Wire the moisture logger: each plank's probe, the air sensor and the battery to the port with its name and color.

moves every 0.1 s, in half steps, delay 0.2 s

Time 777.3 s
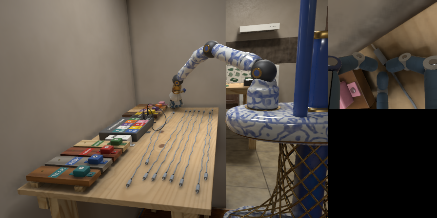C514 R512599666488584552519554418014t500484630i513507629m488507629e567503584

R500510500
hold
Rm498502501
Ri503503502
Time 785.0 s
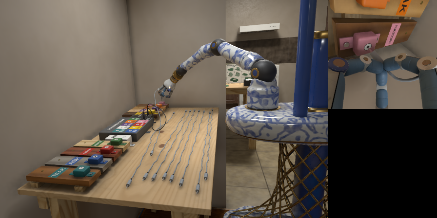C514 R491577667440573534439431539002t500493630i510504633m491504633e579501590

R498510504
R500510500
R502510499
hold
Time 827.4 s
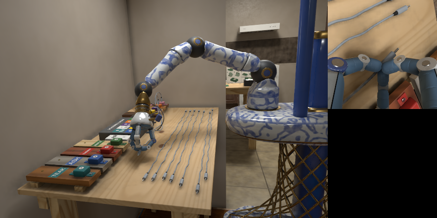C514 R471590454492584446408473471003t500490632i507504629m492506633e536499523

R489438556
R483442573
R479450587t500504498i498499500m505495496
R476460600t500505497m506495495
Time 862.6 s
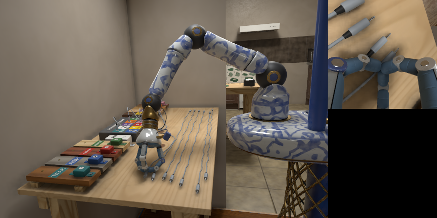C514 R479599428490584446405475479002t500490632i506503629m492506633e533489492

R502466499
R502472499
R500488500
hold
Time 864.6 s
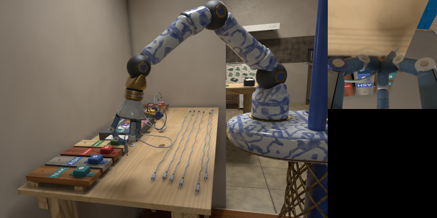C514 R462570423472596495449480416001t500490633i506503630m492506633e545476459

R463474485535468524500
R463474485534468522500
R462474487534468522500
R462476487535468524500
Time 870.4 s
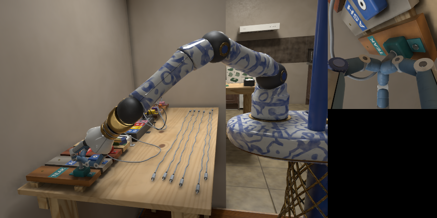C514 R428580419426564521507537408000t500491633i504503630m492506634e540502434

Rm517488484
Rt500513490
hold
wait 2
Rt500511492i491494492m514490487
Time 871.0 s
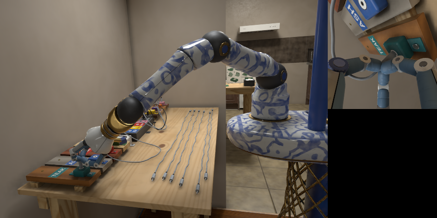C514 R428580419426564521507537408000t500491634i505503631m493507634e540502434

Rt500510493i492495494m513490489
hold
Rt500509493m512491489
Rt500504495i498499497m506494492
Rt500495498i507504500m497500496
Rt500490500i511506502m491503498
R503502501t500490501i511506503m491503500
hold
Rt500498500i503502501
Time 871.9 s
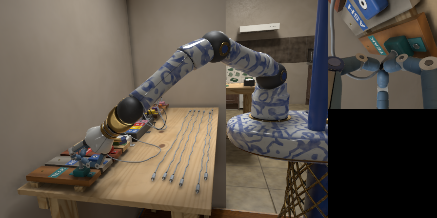C514 R428580419426564521507537408013t500484632i512507631m488507631e540502434

hold
R502500499
R510490497
R520478495
R533466492
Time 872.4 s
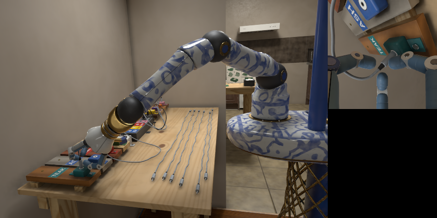C514 R428580419426564521507537408022t500481633i516509633m483509633e540502434

R541452490t500497500i503502500m497502500
R552434486t500496500i504502500
R559424490
R566424501501502497500
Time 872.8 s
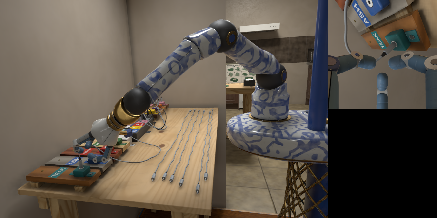C514 R434572417426564520507537407023t500480633i517510633m483510633e545493433

R565436520501504495500
R563460551500508493500
R560484578501512490500
R558500598502512487500
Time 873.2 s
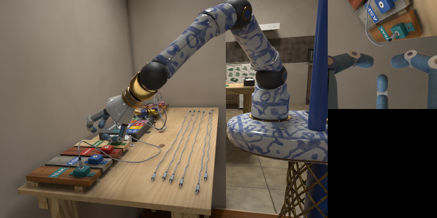C514 R448556417427565521507537407030t500477633i520511633m481511633e557477436

R557510608502514487500
R557512613502514487500e534458545
R557512612502514487500
R557512613502514487500
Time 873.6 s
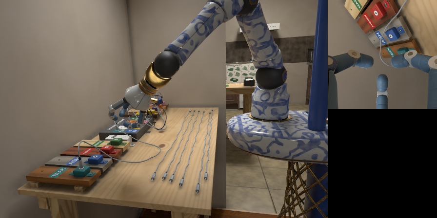C514 R462554440435571528501537407030t500477633i520511633m480511633e566464447

R557512613502514487500
R557512613502514487500
R556512611502514487500
R555514612502514487500
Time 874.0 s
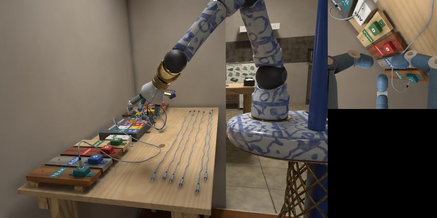C514 R473556461443575533496538408030t500477633i520511633m480511633e571459455

R555514612502514487500
R552514611502514487500
R550516612502514487500
R547516611502512487500
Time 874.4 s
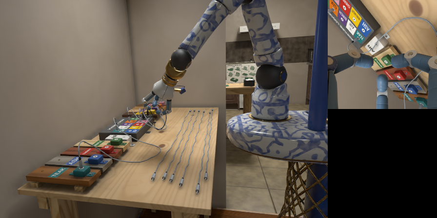C514 R486558486453579539491539408030t500477633i520511633m480511633e575455464

R546516612502512487500
R546518612502514487500
R543518612503514489500
R541518613503512489500
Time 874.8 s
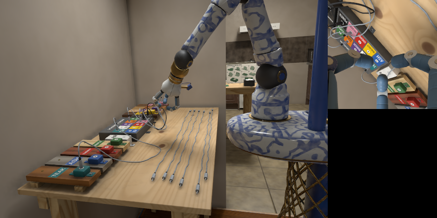C514 R497561511465583543486541410030t500477633i520511633m480511633e575453472

R539518614502512487500
R538518615502514487500
R538520615503514489500
R538520615503512489500
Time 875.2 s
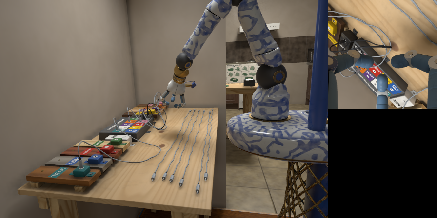C514 R506565536476585547481543412030t500477633i520511633m480511633e571455480

R538518615501512490500
R538518615501512490500
R538518615503512489500
R538518615503512489500
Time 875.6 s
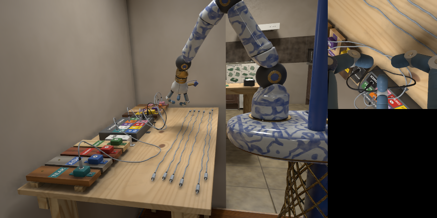C514 R515569561489586549477546414030t500477633i520511633m480511633e565459491

R538520615503512489500
R538520615503512489500
R538520615503512489500
R535520610503512489500e490544562
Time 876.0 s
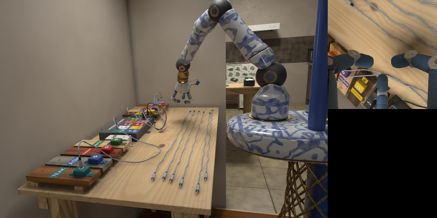C514 R524572587501587550473548417030t500477633i520511633m480511633e560466507

R535524602502510492500e491548559
R529530588502508492500e492546553
R526536575503508494500
R522544564504506495500
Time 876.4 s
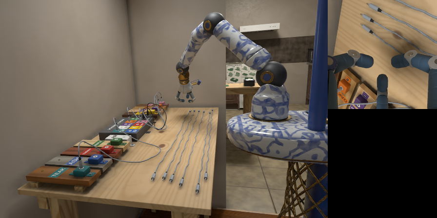C514 R534578613513586550469551420030t500477633i520511633m480511633e557480526

R519548556502504496500
R517548548502502496500
R514548543502502496500
R511540535
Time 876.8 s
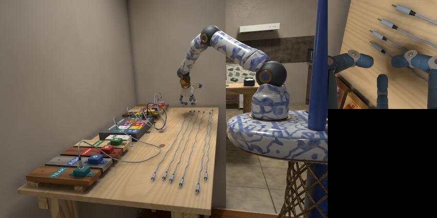C514 R539586626519585549468553421030t500477633i520511633m480511633e556489534

R509528523
R506512510
hold
hold
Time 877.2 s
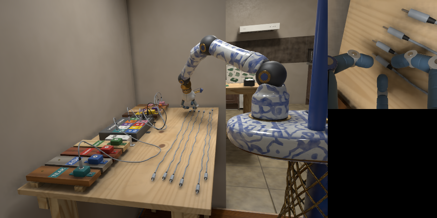C514 R542594634521584550468554422030t500477633i520511633m480511633e556498540

hold
R500502500500502500500
R496506500500500500500t500504500i497498500m503498500
R490518503501492497500t500505498i494497497m506497497
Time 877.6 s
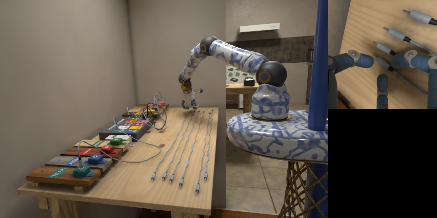C514 R542594634521584550468554422030t500477633i520511633m480511633e556498540

R485528506500488496500t500501500i499500500m501500500
R487528505500492496500t500502498i496498498m503498498
R492524502499494498500t500511494i486492491m513492491
R496520500t500501501i500500501m500500501
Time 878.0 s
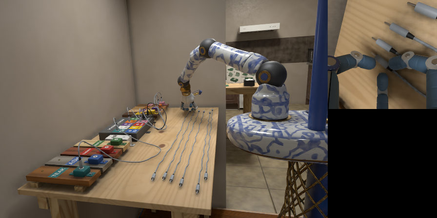C514 R539598635520584551473555421023t500480632i517510631m484510631e555501541

R498516501
R500510500
Ri507505506
Ri506505504m496502502
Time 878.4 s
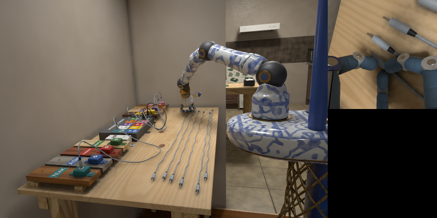C514 R539601635519584551475554420016t500482632i512506629m486508631e555504542

Ri506505505m496503503
Ri506506505m496503503
Ri506506504
Ri506506503m496503502
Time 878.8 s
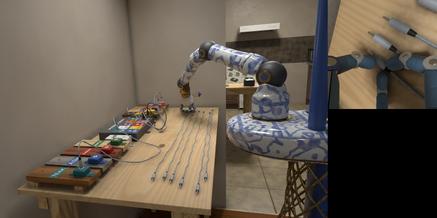C514 R539601635519584551475554420019t500481633i515507632m485508632e555504542

Rt500501500i504504503m498502502
Rt500506500i497499501m504499501
Ri496499500m504498500
Rt500505500i495498500m505498500
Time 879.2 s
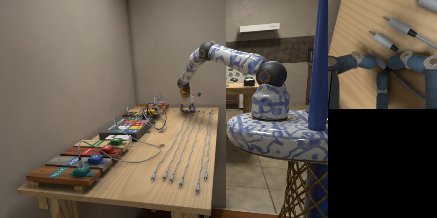C514 R539601635519584551475554420019t500483633i516508633m484508633e555504542

Rt500505500i494499500m505498500
Rt500505500i494499500m505498500
Rt500499500i494499500m505498500
Rt500500499i498500499m502499499
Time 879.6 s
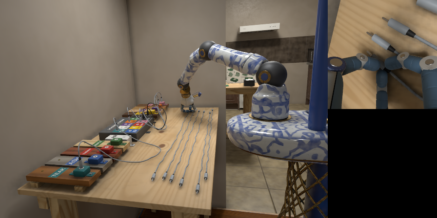C514 R539601635519584551475554420009t500488633i512505633m489506633e555504542

Rt500503498i495498497m505498496
Rt500505497i493498495m506497495
Rt500505498
R499508503
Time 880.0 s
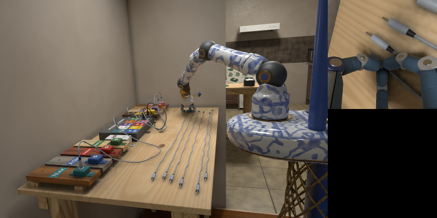C514 R539601635519584551475554420006t500490631i511504633m490505633e555504542

Ri493498496m506497496
R501504502t500502500i492498495m507497495
R501498502
R499492503
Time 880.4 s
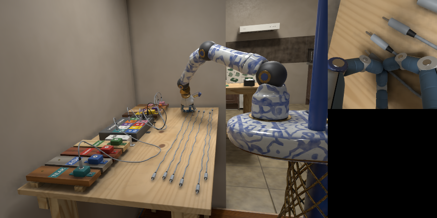C514 R539601635519584551475554420004t500492630i510504633m490505633e555504542

R500486500
R500480500i494498496m506498496
R500476500
R500470500
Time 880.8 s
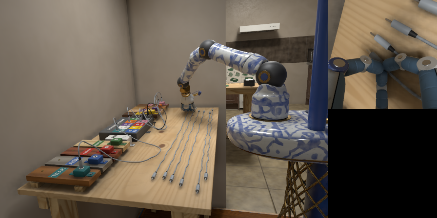C514 R539598635519584551475554420002t500493630i509504632m491504633e555503541

R500466500i493498496m507497496
R500474500
R500488500
Ri493497495m507497495
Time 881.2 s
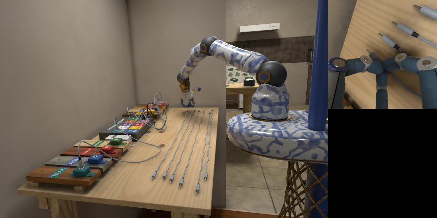C514 R539591635519584551475554420002t500493630i509504633m491504633e557498540

Rt500502500
hold
R492494498
R476480495
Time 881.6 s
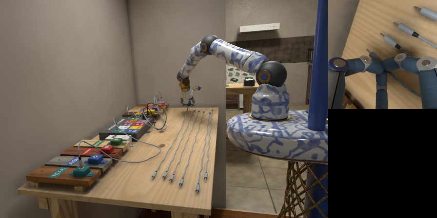C514 R539590635519584551475554420002t500493630i509504633m491504633e557497540

R455462492
R437446488
R429442482
R427444476
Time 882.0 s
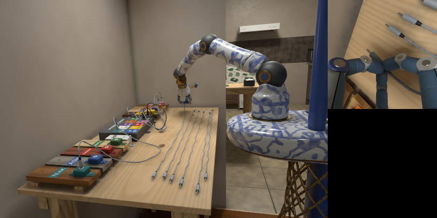C514 R532584634519584551475554420002t500493630i509504633m491504633e556497539

R431452455
R437464428
R441474407
R445482395
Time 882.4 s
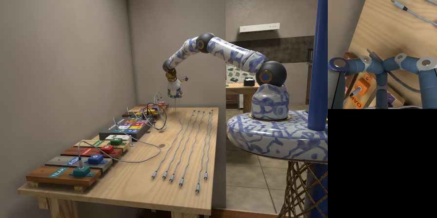C514 R516572626519584551475555420002t500493630i509504633m491504633e551495534

R446486390
R446488385
R446488385
R444486386
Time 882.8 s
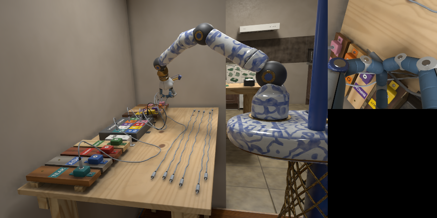C514 R504567603519584552475555420002t500493630i509504633m491504633e546486520

R446486393496500500500
R450488400490502503500
R454488411483504507500
R457490423476506510500
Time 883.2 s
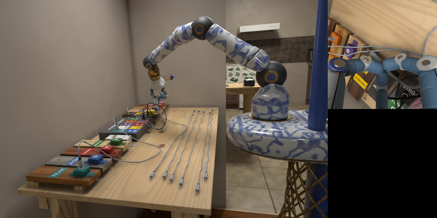C514 R492564578518585550474553419002t500493630i509504633m491504633e543481506

R459490434469506514500
R462490439464508517500
R466490446460508519500
R466492450459508522500
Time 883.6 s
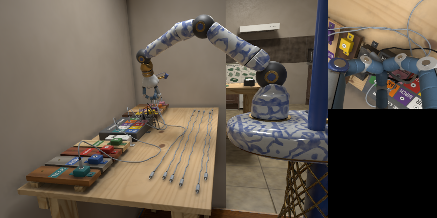C514 R482561561512594533467535413002t500494630i509504633m491504633e543479504

R466492455456510524500
R467490457453510523500
R469492460451510524500
R469494460451510524500
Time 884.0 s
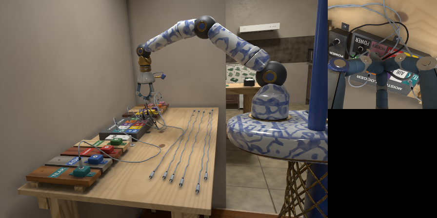C514 R474559549499600503457502410002t500494630i509504633m491504633e546480510

R469494460453510526500
R468494461453510526500
R469498460453510523500e513516534
R470502462457510521500
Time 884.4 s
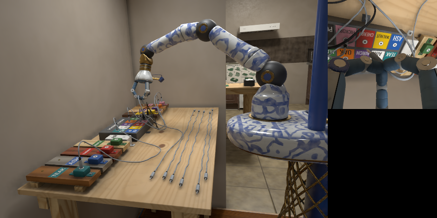C514 R467557538481593469454464419002t500494630i509504633m491504633e549482519

R470510462461510521500
R471518463466508520500
R475532466474506515500
R477546469485506509500
